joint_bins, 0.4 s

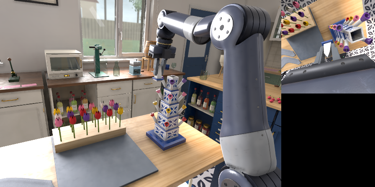R joints 16 27 52 1 93 -6, 547 -133 392, 14 -2 -99, -18 -98 -1, 22. Torso joints 584. Base. Camera -6 386 553, 75 -57 -34, -59 -80 5

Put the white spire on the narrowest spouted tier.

160 148 79 134 160 82 22 128 128 128 128
